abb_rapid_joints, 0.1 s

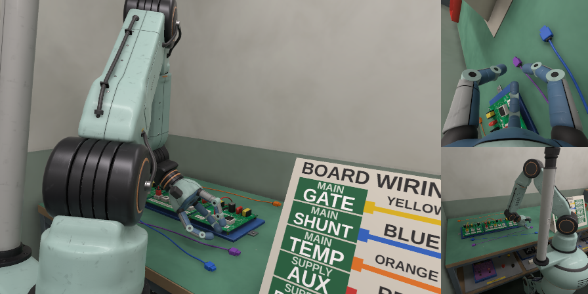R joints -41 31 127 -56 65 -11, 295 59 57, 16 -77 -61, -12 60 -79, 32, tips 0 -24 146, 21 11 146, -21 12 147. Torso joints 243. Base. Camera -265 -402 401, 77 61 -19, 63 -78 1
MoveAbsJ [-40.7,31.2,127.4,-56.3,64.8,-10.6], vmax, fine, tool0;
g_MoveTo 32.2;
Set_thumb [0.0,-23.9,146.1];
Set_index [21.3,11.5,146.1];
Set_middle [-21.1,12.0,146.5];
Set_torso [242.9];
Set_base [0.0,0.0,0.0];

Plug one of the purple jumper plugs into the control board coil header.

MoveAbsJ [-39.2,31.8,128.1,-58.1,63.7,-9.8], vmax, fine, tool0;
g_MoveTo 32.4;
Set_index [21.5,11.1,146.1];
Set_middle [-21.4,11.4,146.7];
